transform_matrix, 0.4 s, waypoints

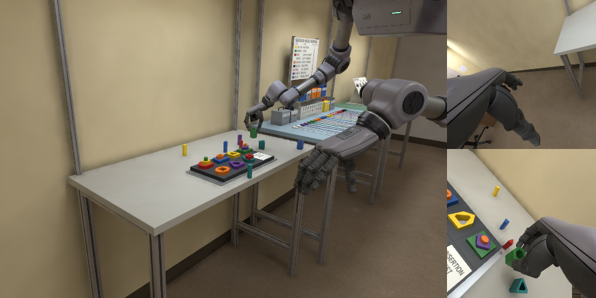R 274 -515 974, -1 -1 -100, 75 -66 0, 25, tips 15 25 124, 22 66 126, 5 66 125, -12 42 56, -28 40 51. L 493 357 1074, 12 3 -99, -98 18 -11, 96, tips 15 12 123, 26 -105 124, 5 -106 125, -16 -106 122, -40 -102 103. Base. Camera 885 846 1340, -30 -90 -31, -95 31 2
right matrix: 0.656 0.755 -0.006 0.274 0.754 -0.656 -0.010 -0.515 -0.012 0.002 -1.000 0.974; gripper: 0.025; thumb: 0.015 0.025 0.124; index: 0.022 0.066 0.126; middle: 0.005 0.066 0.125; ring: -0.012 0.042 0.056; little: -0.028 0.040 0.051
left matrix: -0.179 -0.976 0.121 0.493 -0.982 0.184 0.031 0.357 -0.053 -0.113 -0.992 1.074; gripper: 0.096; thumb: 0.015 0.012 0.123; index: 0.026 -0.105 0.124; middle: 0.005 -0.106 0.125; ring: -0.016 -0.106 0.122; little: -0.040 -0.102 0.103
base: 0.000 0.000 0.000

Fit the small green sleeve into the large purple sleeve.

right matrix: 0.277 0.961 -0.001 0.375 0.961 -0.277 -0.007 -0.380 -0.007 0.001 -1.000 0.974; gripper: 0.011; thumb: 0.018 0.053 0.114; index: 0.021 0.050 0.121; middle: 0.005 0.052 0.120; ring: -0.011 0.041 0.057; little: -0.027 0.040 0.051
left matrix: -0.180 -0.976 0.121 0.493 -0.982 0.185 0.030 0.357 -0.052 -0.113 -0.992 1.074
